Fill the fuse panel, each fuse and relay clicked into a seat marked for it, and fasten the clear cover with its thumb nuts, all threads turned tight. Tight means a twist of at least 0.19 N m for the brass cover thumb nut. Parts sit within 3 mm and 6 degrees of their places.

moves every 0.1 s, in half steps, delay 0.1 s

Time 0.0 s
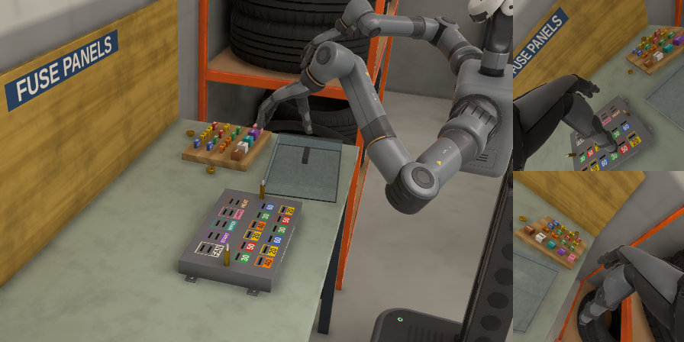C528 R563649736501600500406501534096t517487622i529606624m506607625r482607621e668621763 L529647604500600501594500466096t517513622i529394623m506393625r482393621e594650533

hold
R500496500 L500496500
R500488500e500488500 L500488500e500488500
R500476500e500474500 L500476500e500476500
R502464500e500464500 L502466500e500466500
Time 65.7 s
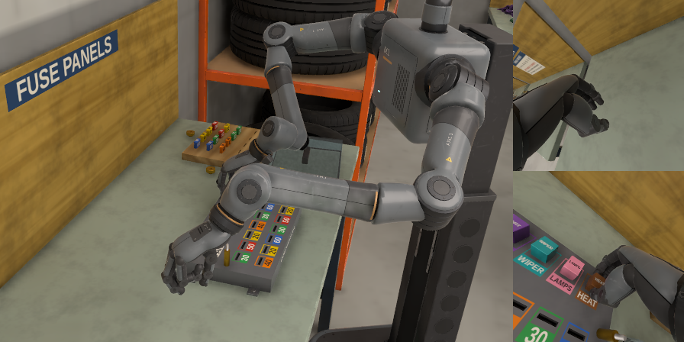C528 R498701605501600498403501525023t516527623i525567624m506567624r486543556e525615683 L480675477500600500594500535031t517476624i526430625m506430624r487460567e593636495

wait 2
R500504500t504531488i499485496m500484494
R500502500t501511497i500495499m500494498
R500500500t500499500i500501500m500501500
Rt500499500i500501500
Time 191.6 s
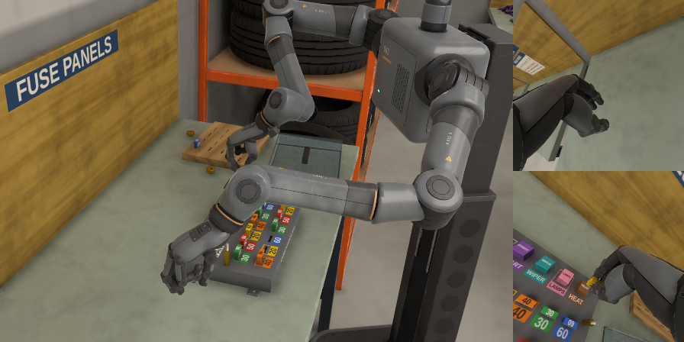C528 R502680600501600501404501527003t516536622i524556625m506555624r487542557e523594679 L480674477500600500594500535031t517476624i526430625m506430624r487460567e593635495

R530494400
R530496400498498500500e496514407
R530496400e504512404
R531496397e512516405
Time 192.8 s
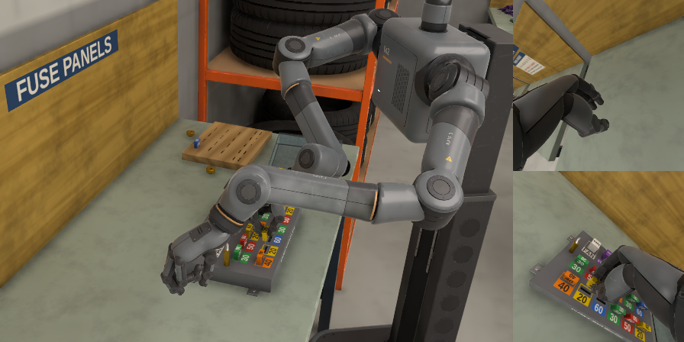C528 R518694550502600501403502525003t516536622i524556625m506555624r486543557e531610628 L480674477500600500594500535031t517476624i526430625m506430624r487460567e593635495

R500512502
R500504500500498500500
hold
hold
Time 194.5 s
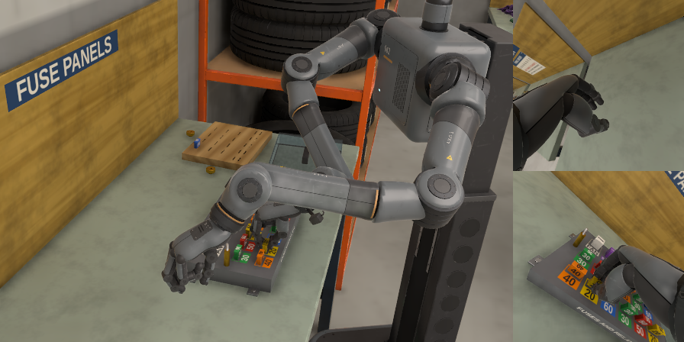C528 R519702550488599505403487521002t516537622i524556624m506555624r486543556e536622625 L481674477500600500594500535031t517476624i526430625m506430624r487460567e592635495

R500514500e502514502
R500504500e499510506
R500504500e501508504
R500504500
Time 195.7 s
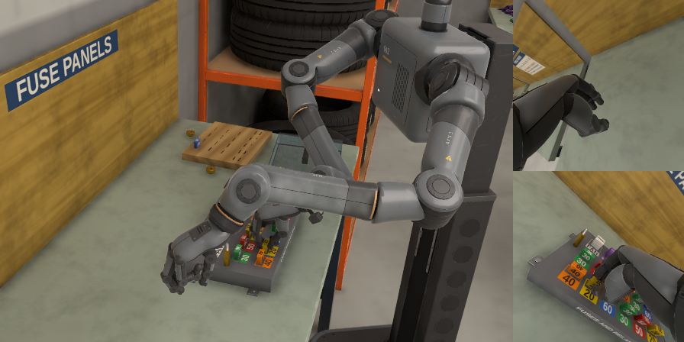C528 R519702550489599506403488521007t516534622i524558625m506557625r486543556e536626627 L480674477500600500594500535031t517476624i526430625m506430624r487460567e593635495

R500478500t500495500i501506500m500507500r500499502
R500460502t500491500i501508499m500510499r500499505e486472502
R498432511t501492501r500499505e475458510
R494416523t501497501i500504500m500504500r500499505e469456530
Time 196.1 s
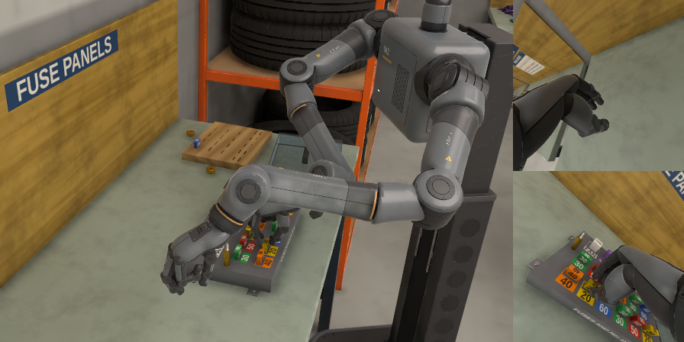C528 R519697550489599506403488521017t516530623i525563625m506563625r487542558e535623628 L480674477500600500594500535031t517476624i526430625m506430624r487460567e593635495

R480430552500502498500r500499505e463466555
R471454580m500499500r500499504e461474580
R466480597500502498500t500501500r500499503e465480593
R464498599500502498500r500499502e474484598
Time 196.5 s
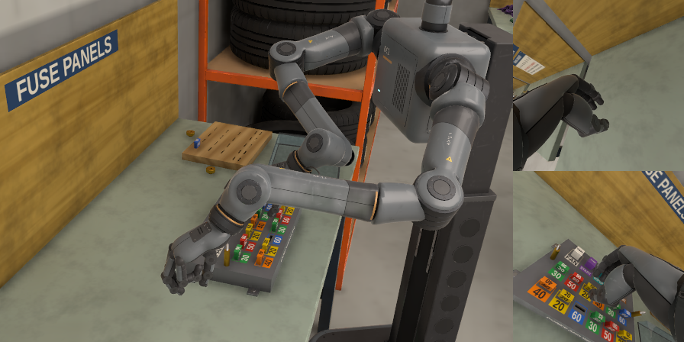C528 R515683561490599505403489522025t517526624i525567625m506567625r487541565e526615640 L480674476500600500594500535031t517476624i526430625m506430624r487460567e593635495

R465506601500502498500e482486598
R465506601500502498500e490486599
R464504599500502498500e498486596
R464506599500504498500e504480597
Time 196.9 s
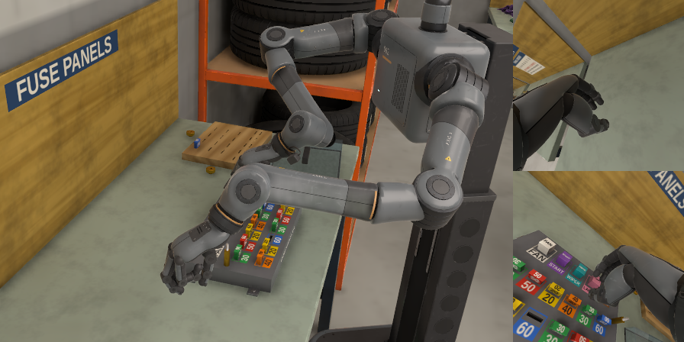C528 R507683583491600504403490523024t517527624i525567625m506567624r487540566e522612662 L480674477500600500594500535031t517476624i526430625m506430624r487460567e592635495

R465506601499504496500e512482597
R464504599e523492600
R465504601e528486593
R465504601500502498500
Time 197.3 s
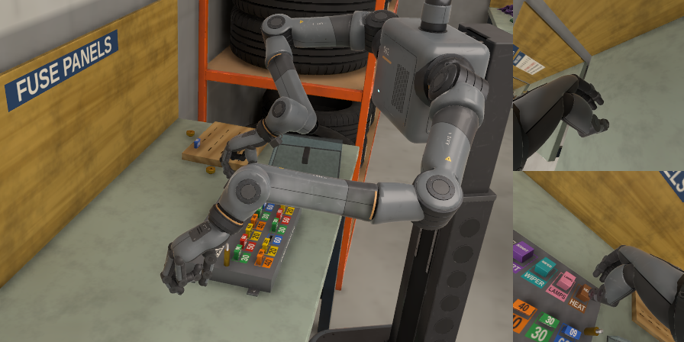C528 R498684605493600503403493525024t517527624i525567625m506567624r487540566e524609684 L480674477500600500594500535031t517476624i526430625m506430624r487460567e593635495

R464504599
R464504599500502498500e541474574
R465506601e542470566
R466504599498502498500
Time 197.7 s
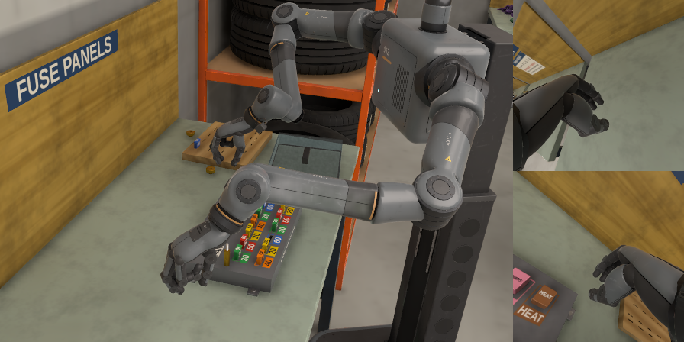C528 R490685627495600503404494526024t517527624i525567625m506567624r487540566e532604702 L480674477500600500594500535031t517476624i526430625m506430624r487460567e592635494

R466504599
R464504599500502498500
R464504599500504498500e543478539
R464504599e540472534
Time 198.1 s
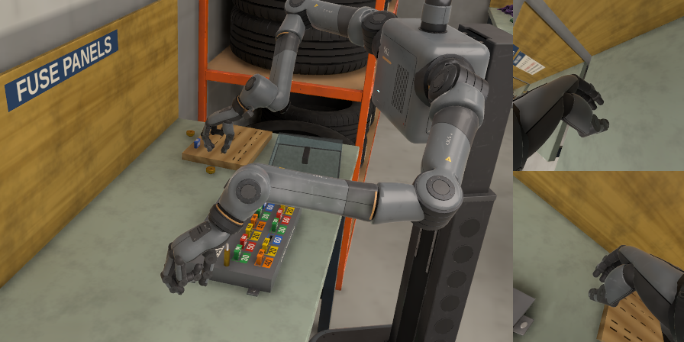C528 R482686649496600502404496527024t517527624i525567625m506567624r487540566e543599715 L480674477500600500594500535031t517476624i526430625m506430624r487460567e592635494

R464504599500502498500
R465504601
R464504599498502498500
R464506599
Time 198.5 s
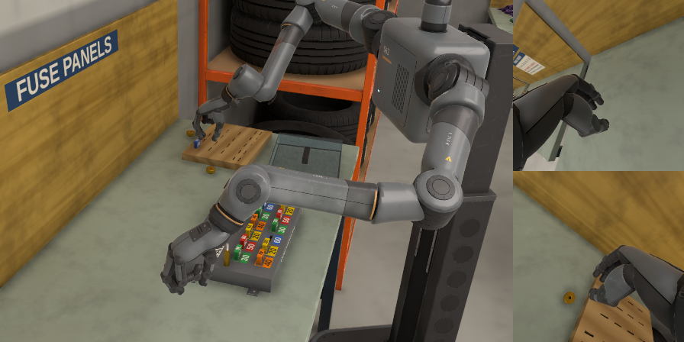C528 R474687671498600502404497529024t517527624i525567625m506567624r487540567e551594722 L480674477500600500594500535031t517476624i526430625m506430624r487460567e593635495

R466512597500502498500
R469520591500502498500
R475534567
R483544543498502500500e487516494
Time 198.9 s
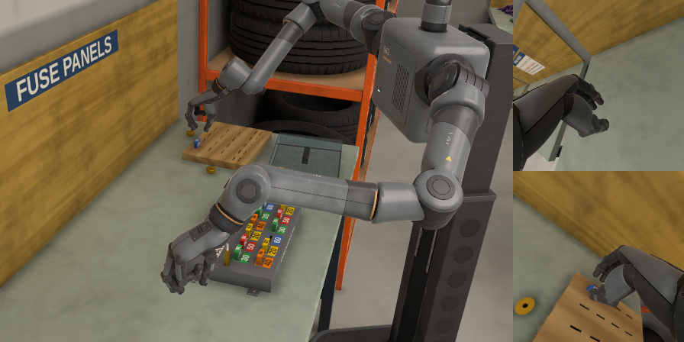C528 R466690692500600501405500530024t517527624i525567625m506567624r487540567e556593725 L480674477500600500594500535031t517476624i526430625m506430624r487460567e593635495

R493538519
R497524507500502500500
R502514500
hold
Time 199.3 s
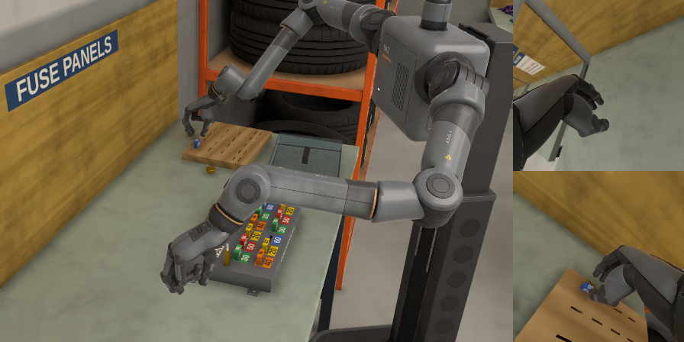C528 R464697698500600500405500531024t517527624i525567625m506567624r487540567e553597724 L480674477500600500594500535031t517476624i526430625m506430624r487460567e593635495

hold
R500498500
hold
hold
R500510500
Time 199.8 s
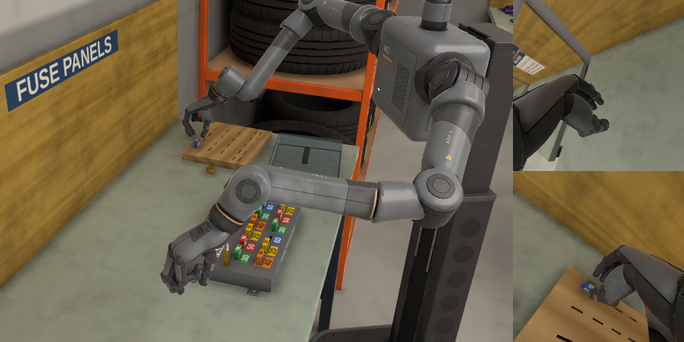C528 R464698698500600500405500531024t517527624i525567625m506567624r487540567e553597723 L480674477500600500594500535031t517476624i526430625m506430624r487460567e593635495

R500520500502500500500
R502526500
R500528500502500502500t500503500i500497500m500497500
R500524500t500505500i499495500m500495500
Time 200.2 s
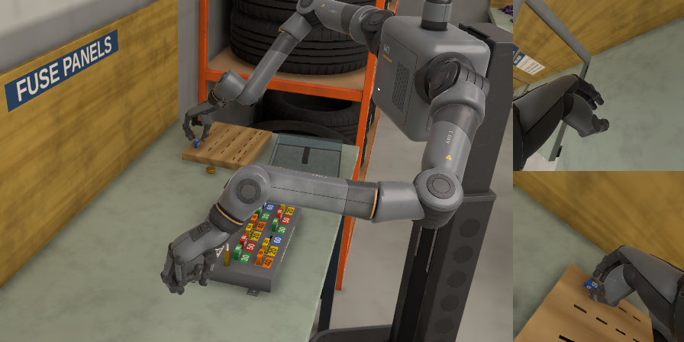C528 R464703698500600501405500531024t517527624i525567625m506567624r487540567e552599723 L480674477500600500594500535031t517476624i526430625m506430624r487460567e593635495

R502516498i499495500
R500506500t500504500i499494500m500495500
Rt500504500i499494500m500495500
Rt500504500i499494500m500495500
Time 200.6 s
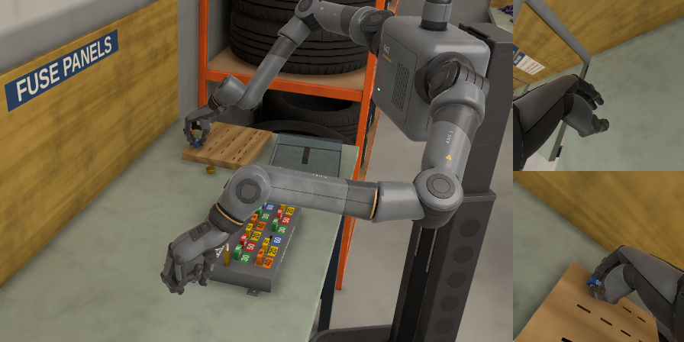C528 R464706698499600501405499531012t517532624i525561625m506561625r487540567e551602722 L480674477500600500594500535031t517476624i526430625m506430624r487460567e593635495

Rt500504500i499494500m500495500
Rt500499500i500497500m500495500
Rt501508497i500495498m500497498
Rt503525490i499488494m500490494r500500498
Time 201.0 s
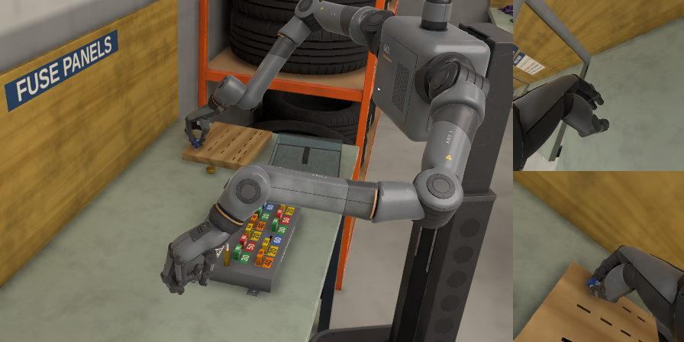C528 R464706698499600501405499531007t517532624i524556625m506556625r487540567e551602722 L480674477500600500594500535031t517476624i526430625m506430624r487460567e593635495

Rt505539480i499481491m500484490r500500497
Rt506540478i498479490m500482489
Rr500500497
R502496500i498478489r500500497
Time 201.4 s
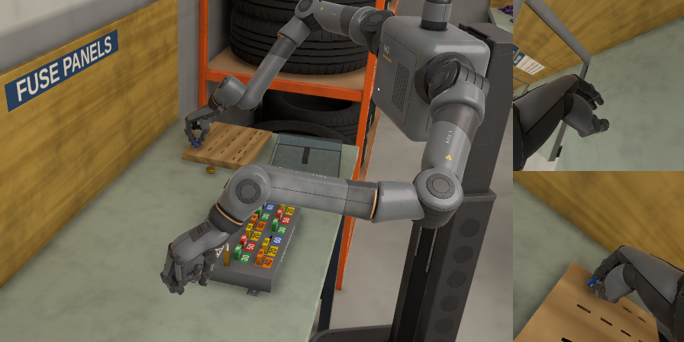C528 R464706698499600501405499531003t516537623i524556625m506556624r487540564e551602722 L480674477500600500594500535031t517476624i526430625m506430624r487460567e593635495

R502484500m500481489
R502468500t506537479r500500497
R502440498
R504416489
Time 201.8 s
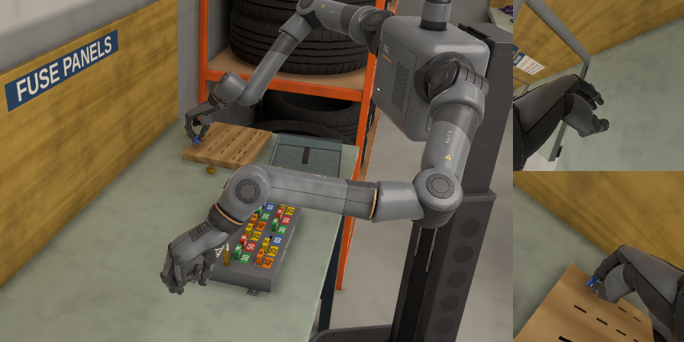C528 R464701698499600501405499531003t516537622i524556625m506556624r487540560e552600723 L480674477501600500594500535031t517476624i526430625m506430624r487460567e593635495

R514416465r500501498
R526432437e513462502
R535460417500498498500
R537482405r500501499
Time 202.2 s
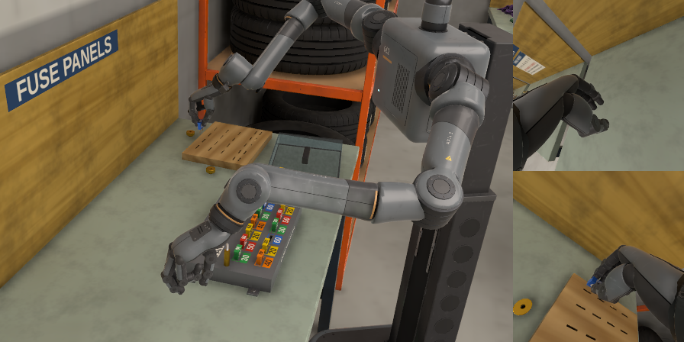C528 R468684688499600501405499531003t516537622i524556625m506556624r487541558e556591725 L480674477500600500594500535031t517476624i526430625m506430624r487460567e592635495

R538494400
R542496400
R542496400t507537480r500501499
R540496400500498500500e458514471
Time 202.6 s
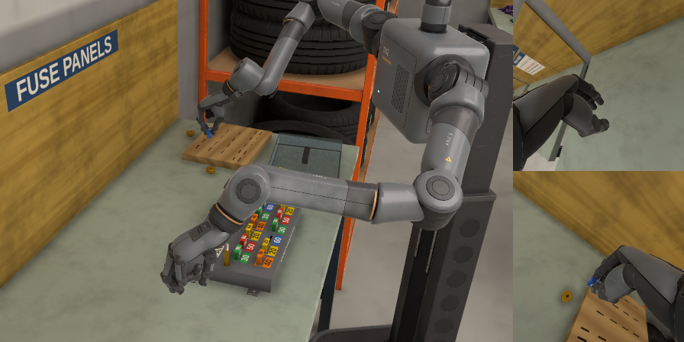C528 R477683666500600501405499530003t516537622i524556625m506556624r487542557e553592723 L480674477500600500594500535031t517476624i526430625m506430624r487460567e592635494

R540496400e456512469
R540494400e453516461
R542496400e450520454
R542494400500498498500e449518450
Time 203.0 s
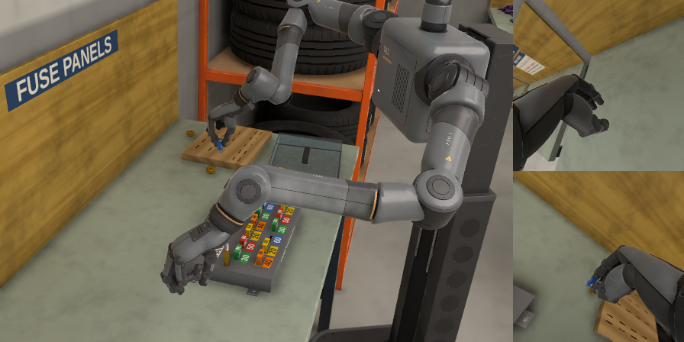C528 R486682645499600501405499530003t517537622i524556625m506556624r486543557e543595715 L480674477500600500594500535031t517476624i526430625m506430624r487460567e593635495

R540494400e448522442
R540496400e448522432
R542496400e453524427
R540494400500498500500e459524424
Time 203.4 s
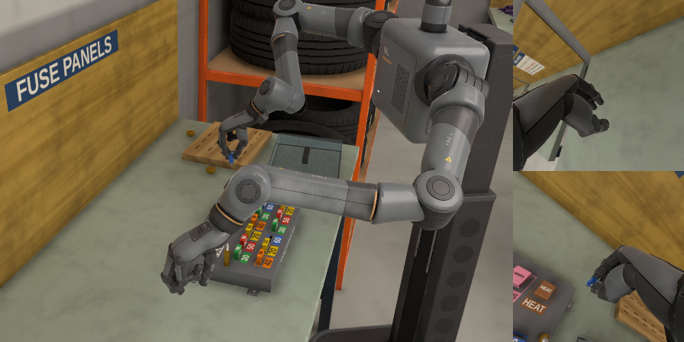C528 R496681623500600501404500529003t517537622i524556625m506556624r486543557e532600702 L480674477500600500594500535031t517476624i526430625m506430624r487460567e593636494

R540494402e461520413
R542496402e466518410
R542496402
R539492398498498500500
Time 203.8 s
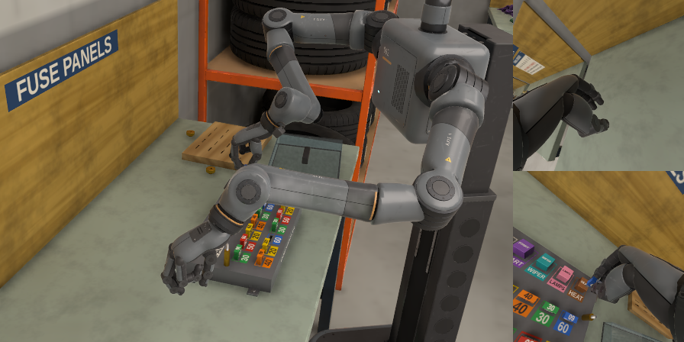C528 R505679601500600501404499528003t517537622i524556625m506556624r486543557e524605683 L480674477500600500594500535031t517476624i526430625m506430624r487460567e593636494

R542496400e489520400
R542496402e495514401
R540496400e503514400
R538502404500498498500e512518403
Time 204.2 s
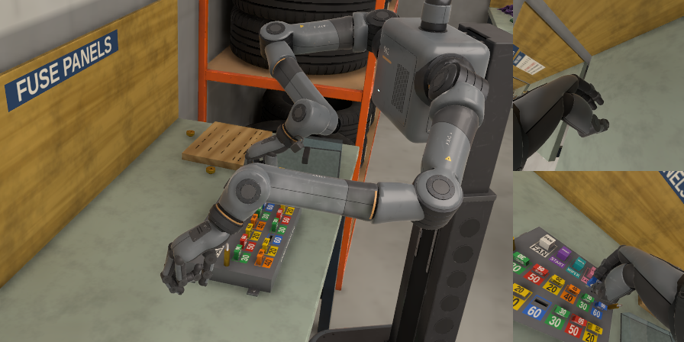C528 R515678579500600501404499528003t517537622i524556625m506556624r486543557e521609661 L480674477500600500594500535031t517476624i526430625m506430624r487460567e593635495

R533528419e518526418
R526558441498498500500e521534435
R513570469e518534460
R503566491
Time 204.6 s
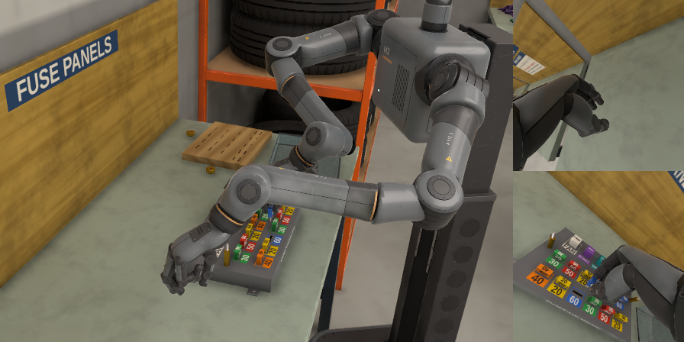C528 R522687562500600501404500526003t517537622i524556625m506556624r486543557e525615643 L480674476500600500594500535031t517476624i526430625m506430624r487460567e593635495

R498550502
R500530502
R500514502
hold
